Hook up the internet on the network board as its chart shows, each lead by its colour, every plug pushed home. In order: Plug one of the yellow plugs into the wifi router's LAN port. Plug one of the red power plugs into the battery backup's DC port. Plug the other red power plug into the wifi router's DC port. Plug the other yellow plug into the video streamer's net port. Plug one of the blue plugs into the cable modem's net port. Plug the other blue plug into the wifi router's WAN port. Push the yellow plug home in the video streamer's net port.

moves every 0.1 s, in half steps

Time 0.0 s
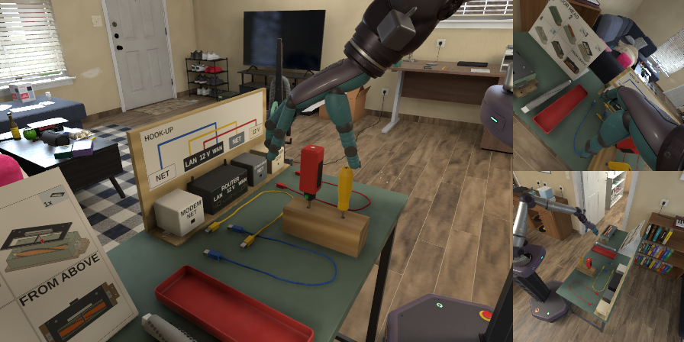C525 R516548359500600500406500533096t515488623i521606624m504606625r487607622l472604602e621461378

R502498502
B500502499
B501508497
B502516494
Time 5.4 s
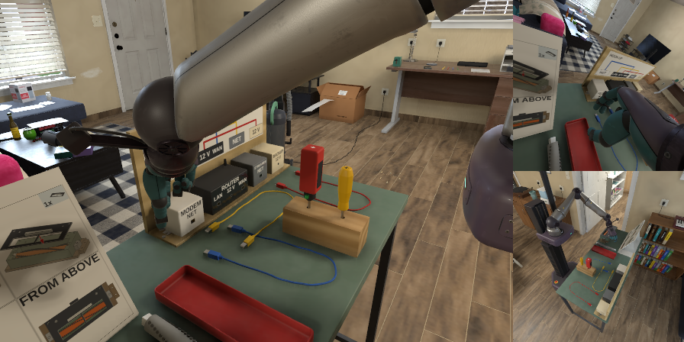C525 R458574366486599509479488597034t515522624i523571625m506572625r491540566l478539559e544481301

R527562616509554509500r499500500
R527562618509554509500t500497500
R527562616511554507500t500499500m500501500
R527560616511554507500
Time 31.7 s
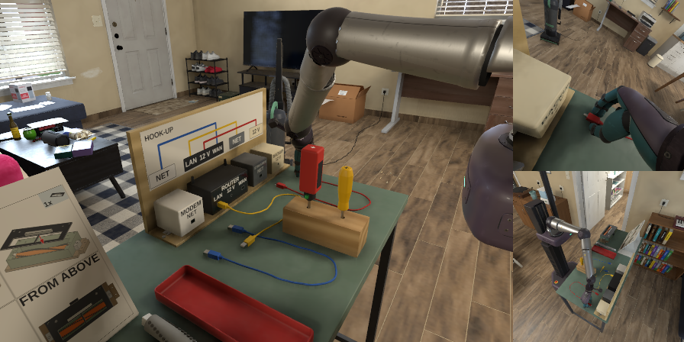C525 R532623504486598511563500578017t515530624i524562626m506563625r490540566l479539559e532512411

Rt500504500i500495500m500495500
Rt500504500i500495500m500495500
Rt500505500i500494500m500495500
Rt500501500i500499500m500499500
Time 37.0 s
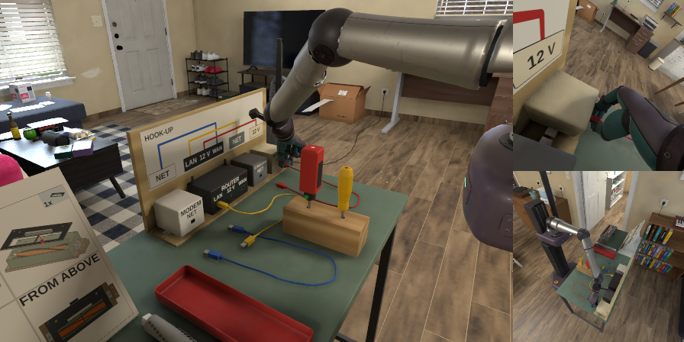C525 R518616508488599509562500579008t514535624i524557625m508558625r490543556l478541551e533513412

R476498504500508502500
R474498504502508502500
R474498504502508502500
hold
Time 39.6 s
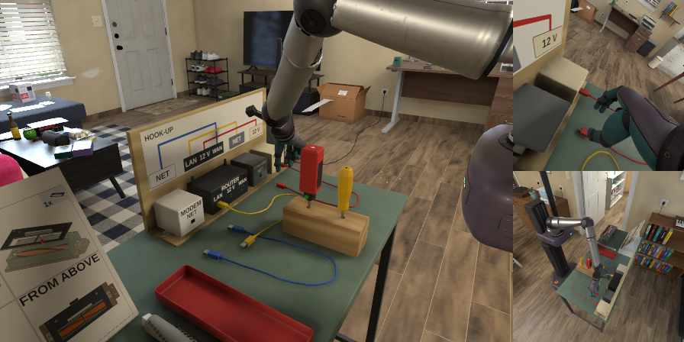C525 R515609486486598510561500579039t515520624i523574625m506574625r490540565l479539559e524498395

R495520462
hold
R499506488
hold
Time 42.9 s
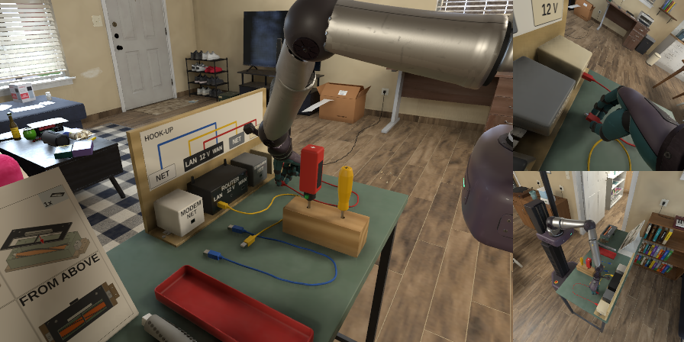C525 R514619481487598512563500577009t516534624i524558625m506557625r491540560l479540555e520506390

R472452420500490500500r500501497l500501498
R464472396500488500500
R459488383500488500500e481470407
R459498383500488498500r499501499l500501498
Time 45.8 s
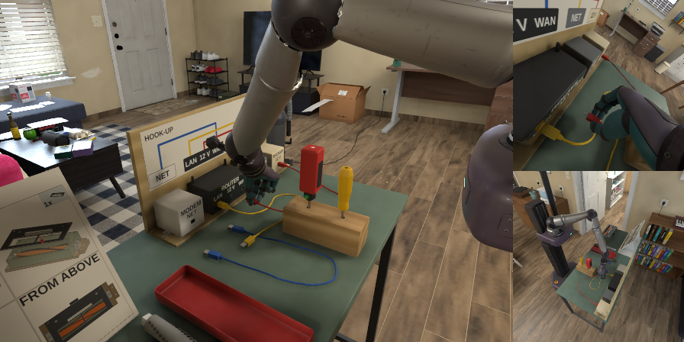C525 R491615447487599508551500586009t515533624i523558625m506557625r490543556l478542551e514501364

R454502532
R462500527
R471498520
R481500515
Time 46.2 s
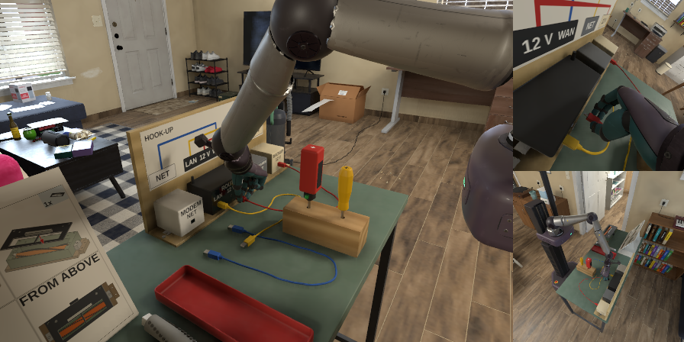C525 R484616452487599508551500586009t515533624i523558625m506557625r490543556l478542551e514504368

R487500511
R491498509
R490498505
R492498503
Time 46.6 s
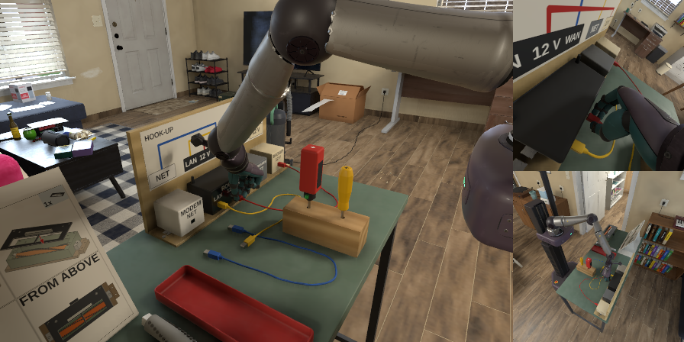C525 R482616454487599508551500586009t515533624i523558625m506557625r490543556l478542551e514506370

hold
hold
hold
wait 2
R494498502500502502500t502524491i498488496m499488494
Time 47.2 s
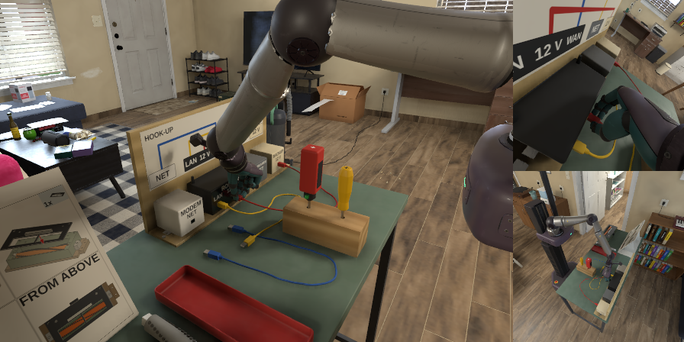C525 R482616454487599508551500586009t515533624i523558625m506557625r490543556l478542551e514506370

R490500503500504502500t503529487i498485494m499485492
R486500505500506502500t504530487m499484492
R484500505500508500500
R480500506500508502500m502483491
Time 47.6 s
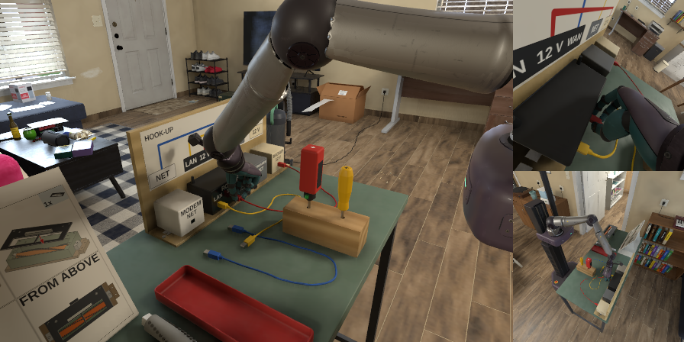C525 R481616454488599508555500584008t512533624i523557625m500555624r490543556l478542551e514507371

R480500506500508502500
R480500506500508502500
R478500506500508502500t507531486i497485493m504483490
Ri498486494m505486493
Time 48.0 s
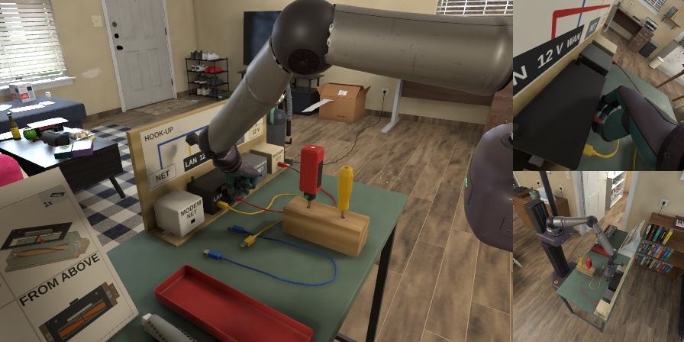C525 R480616455489599509559500581008t511534624i523557625m505556625r490543556l478542551e514510372

hold
hold
R484498501
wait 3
R494500500t504516495i498493498m498491497
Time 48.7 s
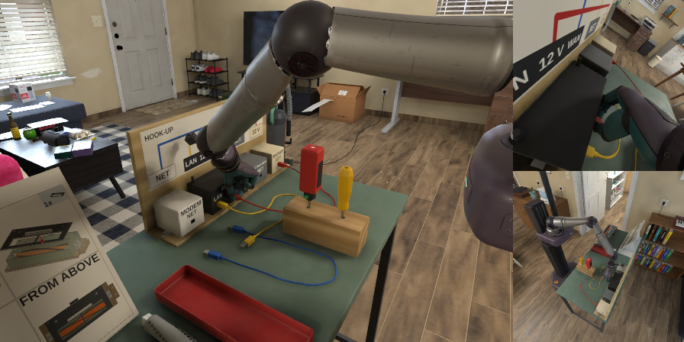C525 R480616455489599509560500580007t511535623i524557625m508558625r490543556l478542551e514511373

R502500500t501500500i500499500m500499500
R504500500t500498500i500502500m500502500
R504498498t500496500i501504500m501504500
R506486496t501491500i501511500m500512499r500499502l500499501
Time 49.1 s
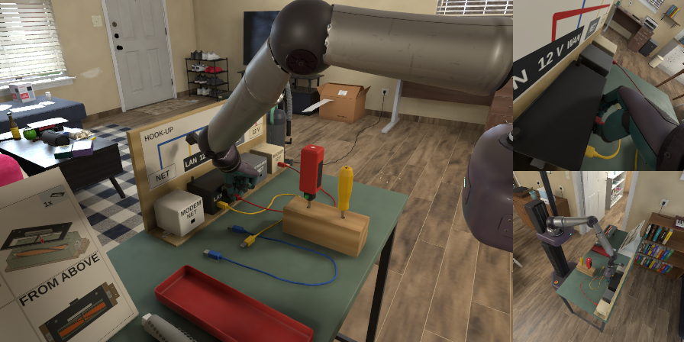C525 R480616455488599509559500580012t511532624i524559625m508560626r490543556l478542551e514509373

R510470493t503486500i500518500m500517499r500496504l500498505
R515456489500494500500t503490500i499519499m499511499r500499505l500499504
R519450485500484500500i499509500m498504500r500499503l501498504
R520454476500470500500t501499500i499499500r500501504l501499504
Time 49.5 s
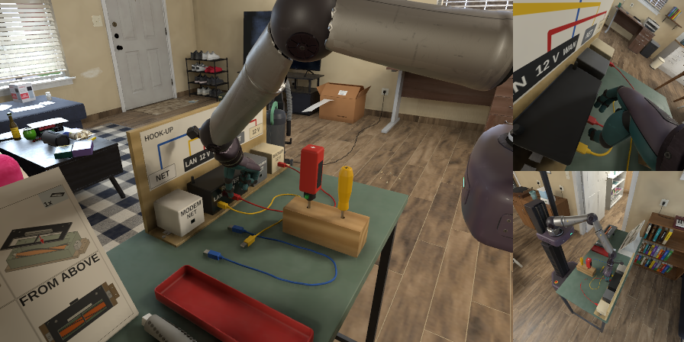C525 R481611453487599509557500582041t514520624i524578624m507575625r490541561l478540555e515503370

R520462468500454500500t501500501l501499504
R519474454500440498500i500496501r500501503
R520484442500428498500r500500502
R519494432500420498500l500500501
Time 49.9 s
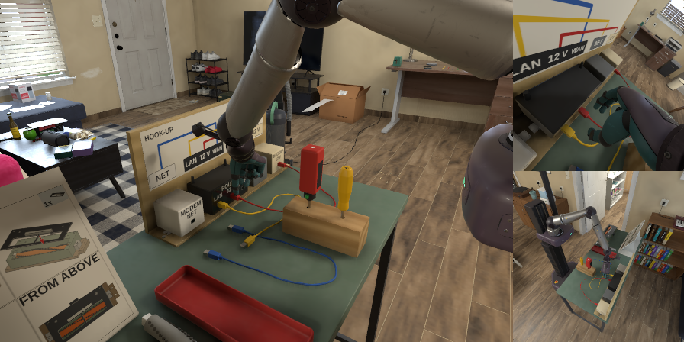C525 R484606447486599505530500595039t515520625i524574626m506574625r490542564l479539559e517492363

R518498426498416500500r500499501
R518502424498414500500r500499501
R518502422498414500500
R518506422500414498500e504488476
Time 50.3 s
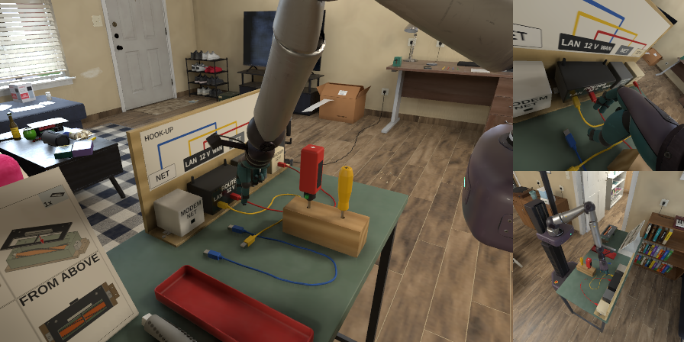C525 R486606435486599497483500598038t515520625i524573626m506574625r490540566l479539560e519486358

R516506423500414500500e500500478
R516512427500416500500e495510484
R517516433498422500500e493518492
R516518443498430500500
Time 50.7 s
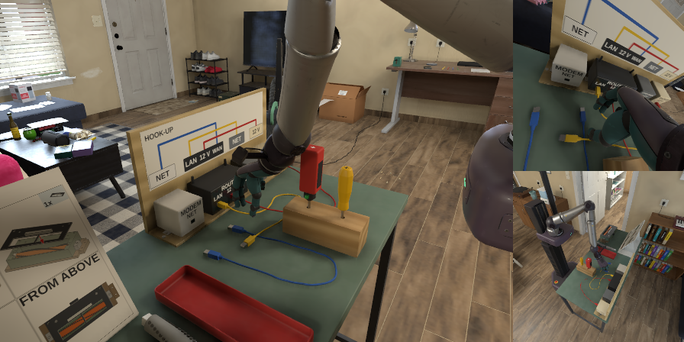C525 R489608423490599492440500580038t515520625i524573626m506574625r490540566l479539560e518486355

R512518453500442500500
R511516461500458500500
R510514469500474500500
R506510479
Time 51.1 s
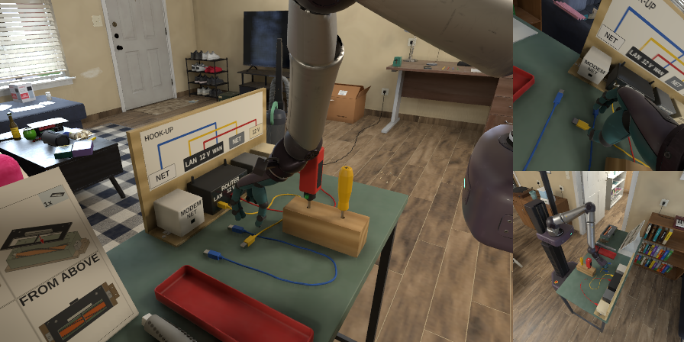C525 R490611416493599490421500561038t515520625i524573626m506574625r490540566l479539560e517490354

hold
R504502496
hold
hold
R502498500
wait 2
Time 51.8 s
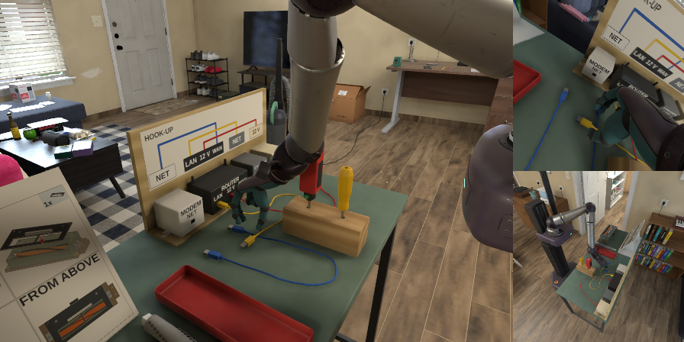C525 R491612414493599489419500559038t515520625i524573626m506574625r490540566l479539560e517490354

hold
R502528500500502500500t500506500i500494500m500495500
R500556500
R500568500t500506500i500493500m500495500e480570500
R500558500500502502500t500505500i500493500m500495500
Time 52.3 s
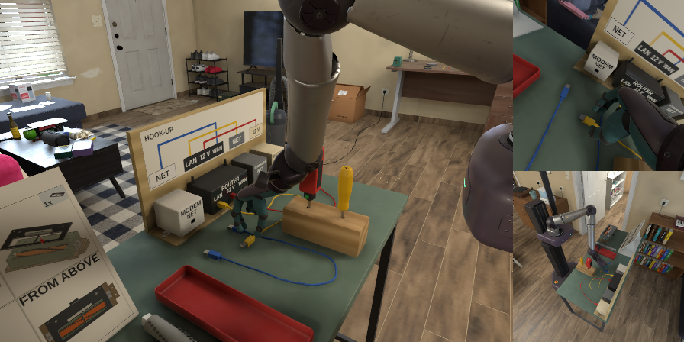C525 R490618414493599489420501560027t515526625i524567626m506569625r490540566l479539560e515496354

R502536500t500505500i500493500m500495500
R504518500t500505500i500493500m500495500
Rt500505500i500493500m500495500
R502502500t500505500i500493500m500495500
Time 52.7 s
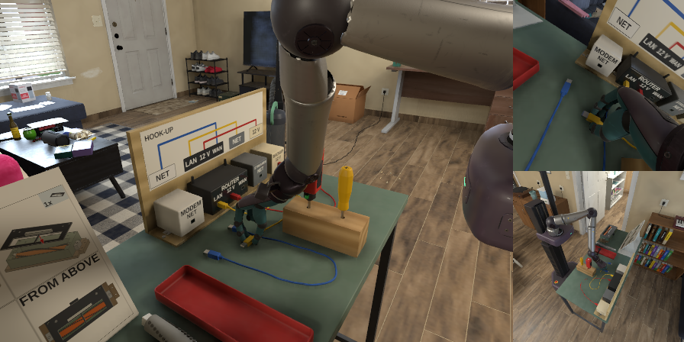C525 R490623414492599490420500560015t515531625i524559626m506563625r490540566l479539560e514502354

Rm500495500
Rt500501499i499498499m500495500
Rm500495500
Rt501505499i499495499m500500499
